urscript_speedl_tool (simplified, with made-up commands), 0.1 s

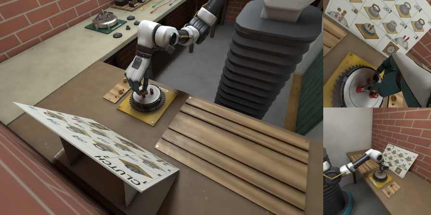R -107 472 494, 0 100 0, -57 0 -82, 4, tips 16 33 123, 15 61 125, 6 44 70, -10 40 62, -21 39 56. Base. Camera 558, -4 76 65, 100 6 0

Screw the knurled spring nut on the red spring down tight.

speedl(in_tool([0.003, -0.001, 0.003, 0.00, 0.00, 0.68]), a=5)
rq_move(255)
set_thumb([-0.004, 0.013, -0.003])
set_index([-0.002, -0.013, -0.004])
set_middle([0.000, 0.001, -0.010])
set_ring([0.000, 0.000, 0.000])
set_little([0.004, 0.007, -0.015])
set_base([0.000, 0.000, 0.00])
